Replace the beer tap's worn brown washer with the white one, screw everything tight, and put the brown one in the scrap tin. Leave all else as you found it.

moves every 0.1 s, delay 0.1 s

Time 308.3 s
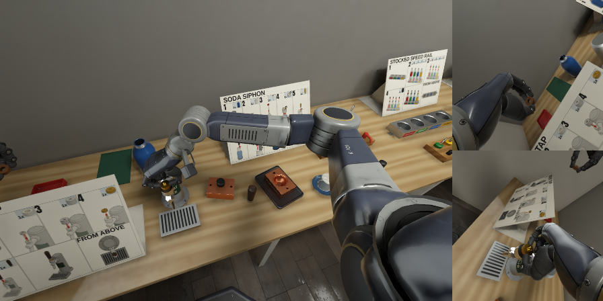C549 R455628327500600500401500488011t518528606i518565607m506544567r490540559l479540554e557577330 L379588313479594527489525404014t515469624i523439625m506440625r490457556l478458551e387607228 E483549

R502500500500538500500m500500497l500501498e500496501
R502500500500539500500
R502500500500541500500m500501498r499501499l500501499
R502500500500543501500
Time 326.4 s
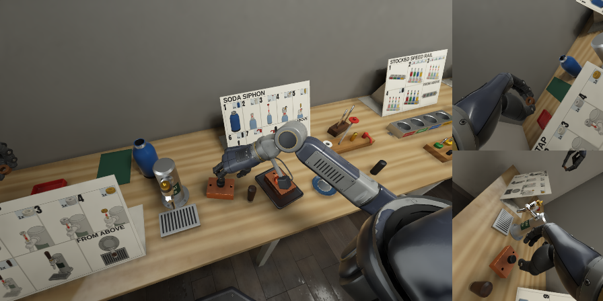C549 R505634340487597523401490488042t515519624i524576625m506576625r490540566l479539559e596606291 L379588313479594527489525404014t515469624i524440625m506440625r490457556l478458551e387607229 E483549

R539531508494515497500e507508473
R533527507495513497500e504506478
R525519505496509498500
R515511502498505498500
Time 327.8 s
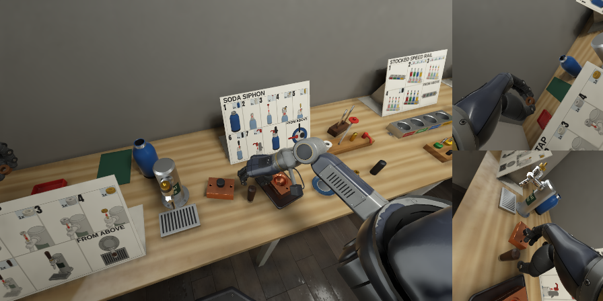C549 R523648344496599515401495513047t515516624i524577625m506578625r490540566l479539560e599611277 L379589314479594527489525404014t515469624i524440625m506440625r490457556l478458551e387607229 E483549

R500509500494500499500
R500517501489500497500
R500520502490500497500
R500520501493500498500
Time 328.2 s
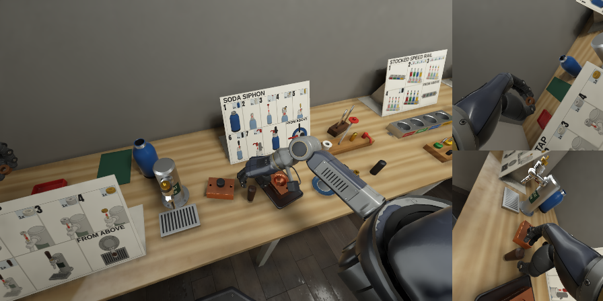C549 R523655344500600503401499513047t515516624i524577625m506578625r490540566l479539560e597610282 L379589314479594527489525404014t515469624i524440625m506440625r490457556l478458551e387607229 E483549

R500519499
R500516498t500505500i500496500m500496500
R501509498t500513500i500488500m500488500
Ri500488500m500488500
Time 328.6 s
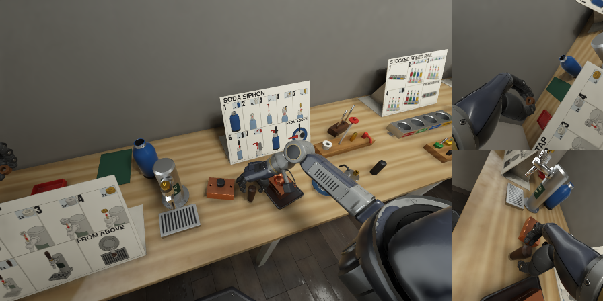C549 R523661344500600500401500513037t515521624i524573625m506573625r490540566l479539560e595612282 L379589313479594527489525404014t515469624i524440625m506440625r490457556l478458551e387607229 E483549

Rt500501500i500499500m500499500
R500499500500499500500t500505499i500499499m500498499r500500499l500500499
Rt501512497i499496499m500496498r500500497l500500497
Rt501516496i499492498m500492497l501500497
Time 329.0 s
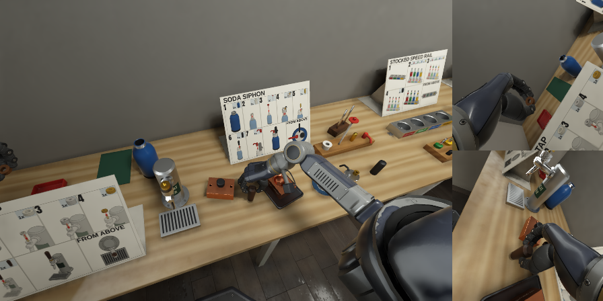C549 R523661344500600500401500512027t515527624i524568625m506569625r490540565l479539558e595612282 L379589314479594527489525404014t515469624i524440625m506440625r490457556l478458551e387607229 E483549

Ri499492498r500500497
Ri499492498m500492497r500500497l501501498
R500498499m500492498r500500497l501500498
R500488499r500500497l500500498e504494504
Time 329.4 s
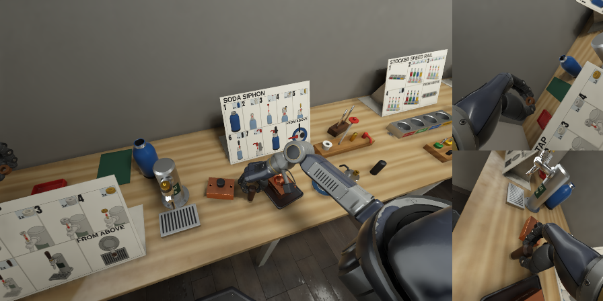C549 R523661344500600500401500512025t515528624i524567625m506568625r490540561l479540555e595612282 L379589313479594527489525404014t515469624i524440625m506440625r490457556l478458551e387607229 E483549

R500476499m500493498r500500497l500500498e507490507
R497466498e507488510
R493460497500498500500r500501498l500501498e505486515
R488460496500492500500e502483523
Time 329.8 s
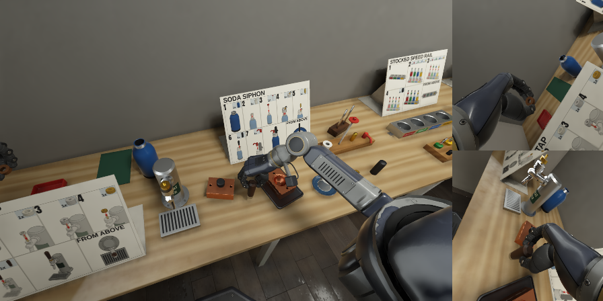C549 R522648343500600500401500511025t515527624i524567625m507568625r491540558l479540553e598607286 L379588313479594527489525404014t515469624i524440625m506440625r490457556l478458551e387607229 E483549

R482463495500485500500e497481531
R477465494500482500500r499501499l500501499e491481535
R474466493500482500500e487481535
R474467492499482501500e484480535
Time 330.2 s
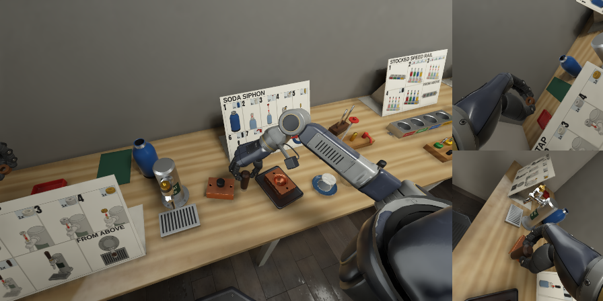C549 R514634341501600501401501490025t515527624i524567625m507568625r490541557l478541552e597601297 L379588313479594527489525404014t515469624i524440625m506440625r490457556l478458551e387607229 E483549

R474468492499482501500m499493498r500501499l500501499e481479534
R474468492500482500500
R474469492500482500500
R474472492500482500500
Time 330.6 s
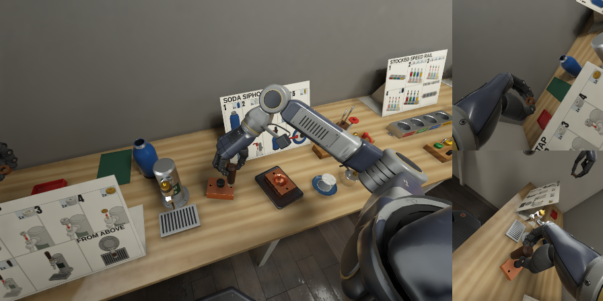C549 R500618338500600500409500460025t515527624i523567625m506568625r490542556l478542551e586590315 L379589313479594527489525404014t515469624i524440625m506440625r490457556l478458551e387607229 E483549

R474473493500482500500
R474475493500482500500
R474477492500482500500e467480522
R474479492500482500500e466480519
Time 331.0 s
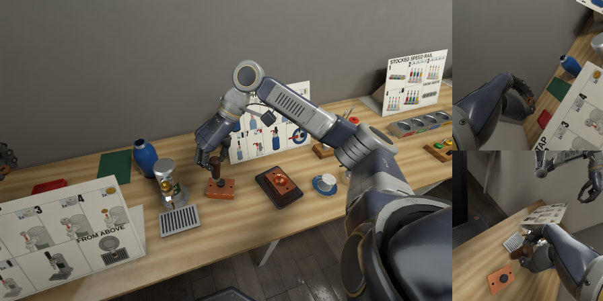C549 R489607335500600500423501436025t515527624i523567625m506568625r490542556l478542551e572581325 L379588313479594527489525404014t515469624i524440625m506440625r490457556l478458551e387607228 E483549

R474480492500482500500e464482516
R474482492500482501500e462484513
R474485492500482501500e461486510
R475487492500482500500e459484508
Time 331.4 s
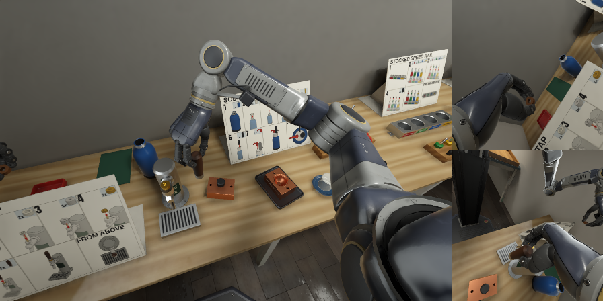C549 R477600332500600500444500417025t515527624i523567625m506568625r490542556l478542551e556574331 L379588313479594527489525404014t515469624i524440625m506440625r490457556l478458551e387607228 E483549

R475488492500482500500e459485505
R475488493500483500500e458486502
R475489493500483500500e458486499
R475490492500482500500e458484496
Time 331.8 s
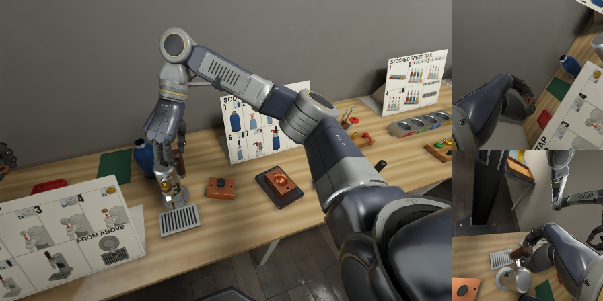C549 R467595329500600500465500406025t515527624i523567625m506568625r490542556l478542551e543569332 L379588313479594527489525404014t515469624i524440625m506440625r490457556l478458551e387607228 E483549

R477492492500482500500e460481494
R482498494501486500500e469483494
R487506495501490500500e478491495
R494512497
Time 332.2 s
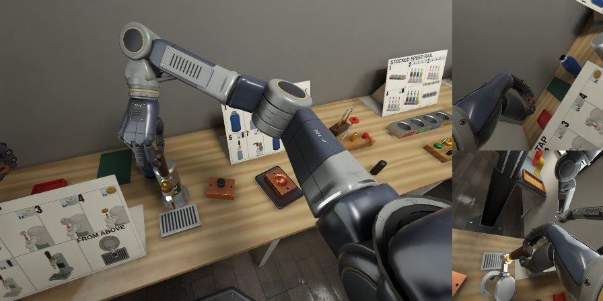C549 R457594327501600500488500401025t515527624i523567625m506568625r490542556l478542551e527562330 L379589313479594527489525404014t515469624i524440625m506440625r490457556l478458551e387607229 E483549

R499514499500498501500
R501509500
R501503499
hold
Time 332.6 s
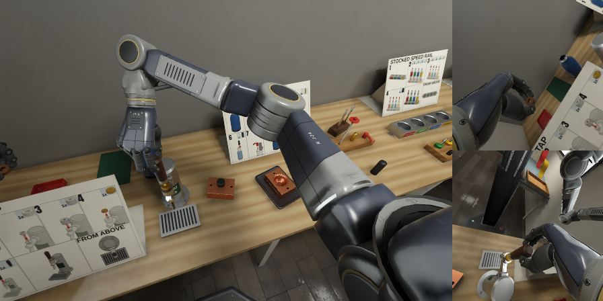C549 R456598326500600500491500400025t515527624i523567625m506568625r490542556l478542551e524563329 L379588313479594527489525404014t515469624i524440625m506440625r490457556l478458551e387607228 E483549

hold
hold
hold
R503499500
hold
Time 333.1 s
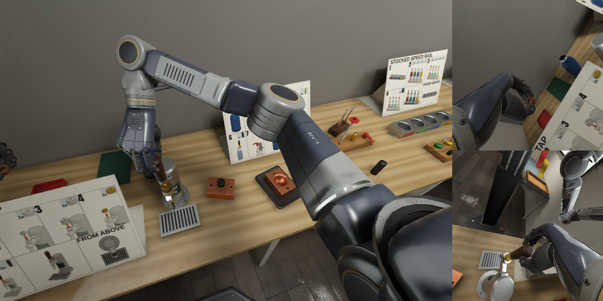C549 R456598326500600500491500400025t515527624i523567625m506568625r490542556l478542551e524563329 L379588313479594527489525404014t515469624i524440625m506440625r490457556l478458551e387607229 E483549

R503499499
hold
hold
hold
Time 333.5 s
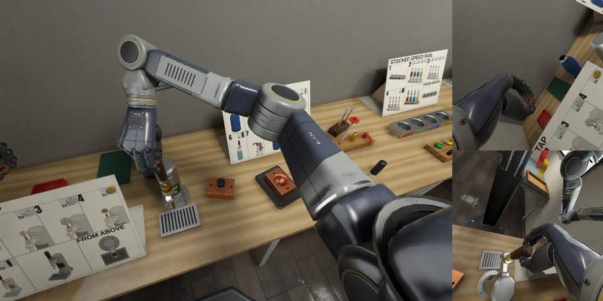C549 R456598326500600500491500400025t515527624i523567625m506568625r490542556l478542551e525563329 L379588313479594527489525404014t515469624i524440625m506440625r490457556l478458551e387607229 E483549

R501499499
hold
R501500499
R501502499
R501504499 Lt501490497m500504498
R501505499
R502505499
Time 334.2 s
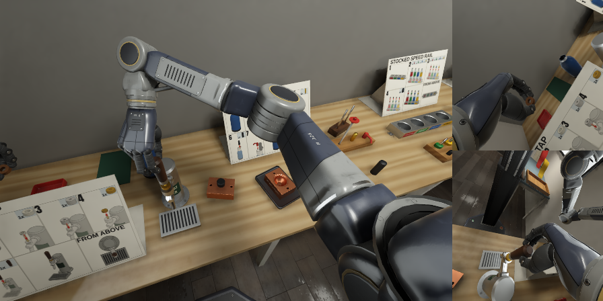C549 R456600326500600500491500400025t515527624i523567625m506568625r490542556l478542551e524564329 L379588313479594527489525404014t515469624i524440625m507440625r490457556l478458551e387607229 E483549

R502505499
R502504500
R501504499
R501503499
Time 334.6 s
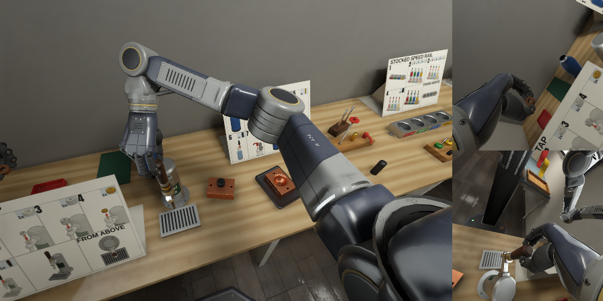C549 R456602326500600500491500400025t515527624i523567625m506568625r490542556l478542551e524565329 L379588313479594527489525404014t515469624i524440625m507440625r490457556l478458551e387607229 E483549

R501502499
hold
hold
R501501499
R501500499500503500500t500515496m500492497r500501500
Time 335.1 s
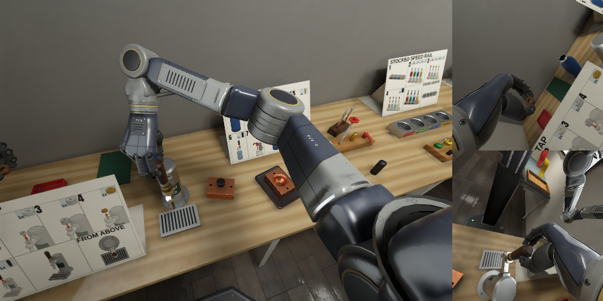C549 R456602326500600500491500400025t516528624i524567625m506568625r490542556l478542551e524565329 L379588313479594527489525404014t515469624i524440625m507440625r490457556l478458551e387607229 E483549

R501500499500514500500e513501504
R501500499500528500500
R502501499500542500500
R501501500500551500500e550511505
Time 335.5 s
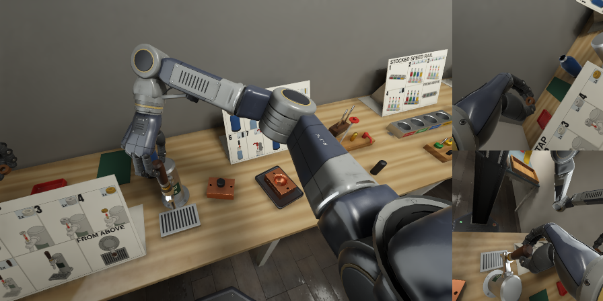C549 R456602326501600500463500407025t515528624i524567625m506567625r490543556l478542551e531566331 L379588313479594527489525404014t515469624i524440625m507440625r490457556l478458551e387607229 E483549

R501501500500555500500
R501501500501555501500e546496500
R501501500501551501500
R501500501500547501500
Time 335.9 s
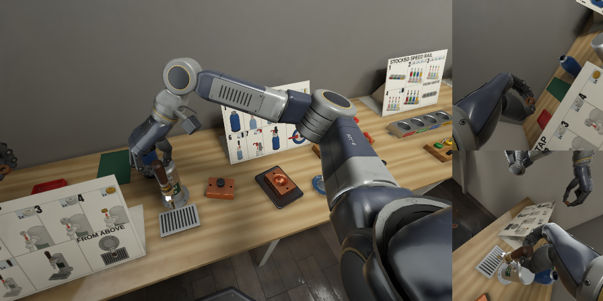C549 R456602326501600500404501471025t515528624i524567625m506567625r490543556l478542551e555567332 L379588313479594527489525404014t515469624i524440625m507440625r490457556l478458551e387607229 E483549

R500500501500545501500e515476500
R501501501501543500500e504478500
R501501501501543500500
R501500501500545500500
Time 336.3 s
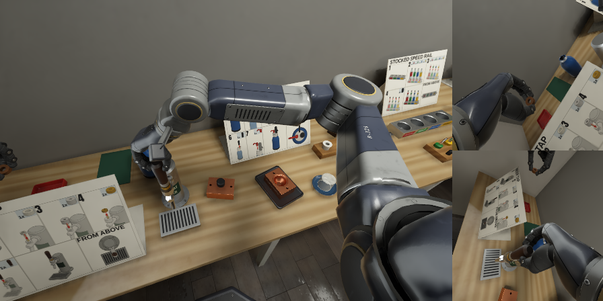C549 R456603326500600500406500535025t515527624i524567625m506567625r490543556l478542551e557558332 L379588314479594527489525404014t515469624i524440625m507440625r490457556l478458551e387607229 E483549

R501500501500546500500
R501501502501548500500e460483500
R501500501501552500500
R502500502501555499500e443491494
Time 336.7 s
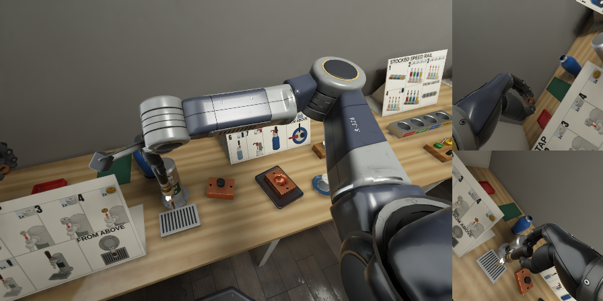C549 R455602326500600499444500583025t515527624i524566625m506567625r490543556l478542551e547552333 L379588314479594527489525404014t515469624i524440625m507440625r490457556l478458551e387607229 E483549

R502501502500556499500e443488489
R502500501501552499500e451478485
R503500500501543499500t502517495i500495499m500494498e461472482
R503500501500529499500t502508498i500498499m500497499e475479486
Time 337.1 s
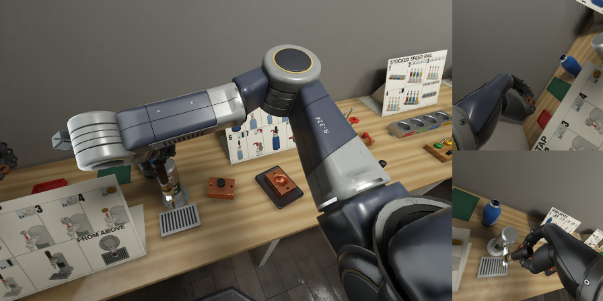C549 R456603326500600500525500597025t514527624i524566625m506567625r490543556l478542551e522543327 L379588314479594527489525404014t515469624i524440625m507440625r490457556l478458551e387607229 E483549

R503500501500513499500t501500500i499500500m500499500
R503500500500504499500t501499500i500502500m500501500
R503499499t500498500i500503500m500503500
R502498499t500498500i500504500m500505500
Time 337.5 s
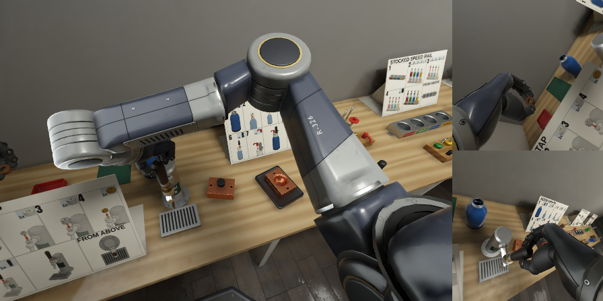C549 R456603326500600500537500593030t514523624i524567625m506568625r490543556l478542551e519541325 L379588314479594527489525404014t515469624i524440625m507440625r490457556l478458551e387607229 E483549

R502498499500501500500t500498500
R502498498500493500500t500498500i500502500
R501499498500479500500e516494504
R501499499500465501500i500502500r500498502l500499501
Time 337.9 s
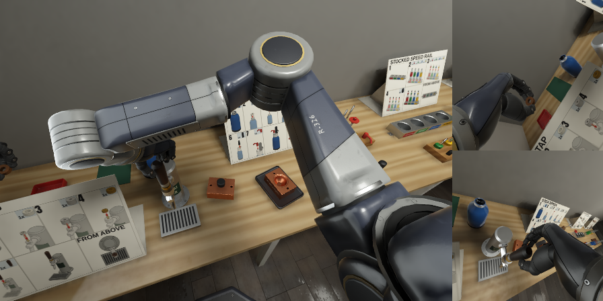C549 R456602326500600500524500597036t514521624i523570625m506572625r490543556l478542551e522539325 L379588313479594527489525404014t515469624i524440625m507440625r490457556l478458551e387607229 E483549

R502500500499454500500i500502501m500501500r500499504l501498505e543494510
R503500499499447500500t501500500i500502501l500498504
R502499499500445500500r500499506l501498506e556506509
R501499499500448501500
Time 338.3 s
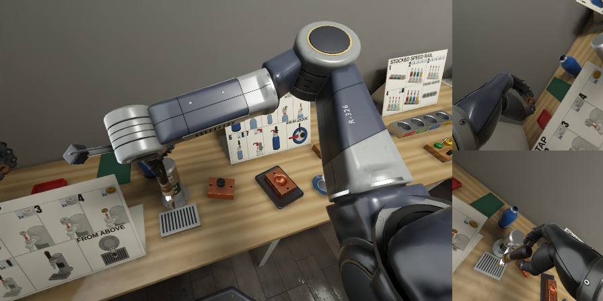C549 R456602326501600500451501587038t515520624i523573626m506573625r490541561l478540556e542539330 L379588313479594527489525404014t515469624i524440625m507440625r490457556l478458551e387607229 E483549

R501499499499453501500r500499505l501499504e544509502
R501500499499456501500r500500502
R501499500500458501500r500500502e526519501
R501500499499460501500
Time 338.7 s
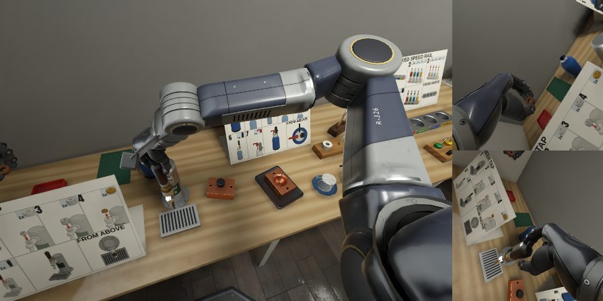C549 R456602326501600500410501544038t515520624i523573626m506573625r490540565l479539559e555543330 L379589313479594527489525404014t515469624i524440625m507440625r490457556l478458551e387607229 E483549

R501499500499461500500
R501500500500460500500e499527504
R501500499500459500500
R501500499500456500500
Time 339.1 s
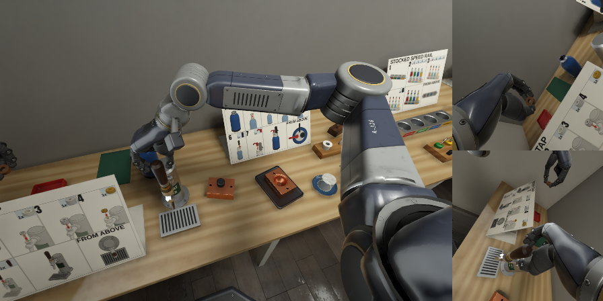C549 R456602326501600500402501478038t515520624i523573626m506573625r490540566l479539560e557557332 L379588313479594527489525404014t515469624i524440625m507440625r490457556l478458551e387607228 E483549

R501500499500450500500e466521504
R501500499500446500500
R501499499500445500500e446503499
R501499499500449500500t500505500i500494500m500493501 Le502497498
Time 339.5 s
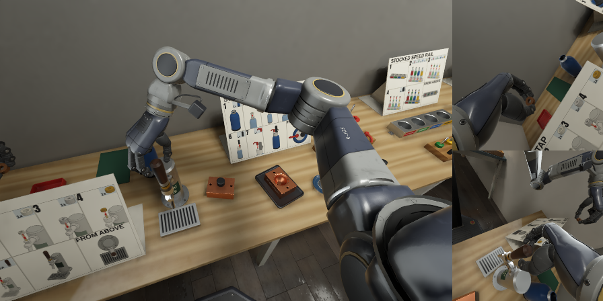C549 R456601326500600500438500422038t515520624i523573626m506573625r490540566l479539560e546562333 L379587313479594527489525404014t515469624i524440625m507440625r490457556l478458551e386606229 E483549

R501499499500457500500m500491501
R502500498500470500500t500505500i500494500m500495500
R503500499501485499500t500504500i500495500m500500499
Rt500503499i500498499m500498499
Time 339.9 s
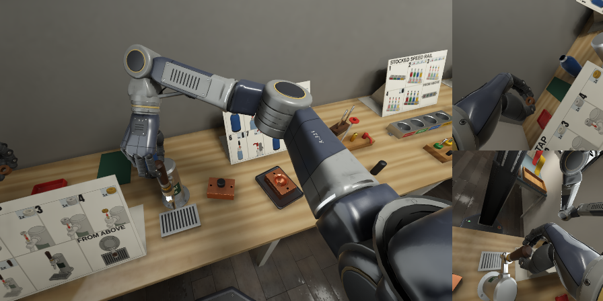C549 R456602326500600499490499401028t515525625i524567626m506567625r490540566l479539560e527562330 L379589313479594527489525404014t515469624i524440625m507440625r490457556l478458551e387607228 E483549

R502500500501499500500t501509498i499496498m500493498r500500498l500501498
R502500500500506500500t501511497i499495498m500492498r500500497l501500497
R502500500500519500500l501500497
R502500500501534500500t501512498i499494499m500492498r500500497l501500497e533504508
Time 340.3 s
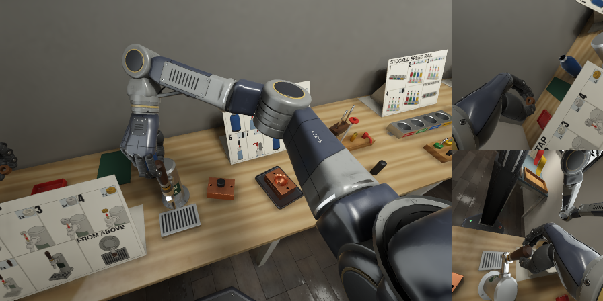C549 R456602326500600500478500402025t515526624i524566625m506566625r490540564l479539557e530563331 L379589313479594527489525404014t515469624i524440625m507440625r490457556l478458551e387607228 E483549

R502500500501546500500t501513497i499493499m500491497r500500497
R502500500500553500500t501515496i499492498r500500497l500500498e551500504
R502500500500556500500m499490497r500500497l500500498
R502500500500554501500t502515496l500500498e544482497
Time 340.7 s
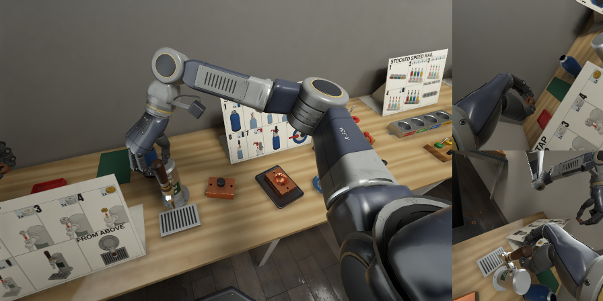C549 R456602326501600500418501443024t515527624i524566625m506566625r491540560l479539554e550562333 L379588313479594527489525404014t515469624i524440625m507440625r490457556l478458551e387607228 E483549

R502500500501549501500r500501497l500501498e532468495 Le500500501
R502499500501544501500e520461494
R502500500500541501500
R502500500500539501500t500515496r499501499l500501499e498458491
